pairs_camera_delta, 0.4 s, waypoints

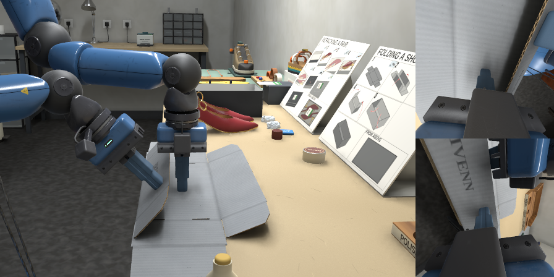R -95 75 838, 69 68 24, 72 -68 -13, 0. L -52 92 943, -1 96 27, -100 1 -7, 0. Camera 1158, 2 -96 -27

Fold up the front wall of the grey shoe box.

R: position x=-15 y=-58 z=-21 rotation rx=-0.2 ry=-2.0 rz=+7.0 grip=+46 | L: position x=-3 y=+4 z=+2 rotation rx=+0.0 ry=-0.1 rz=+0.6
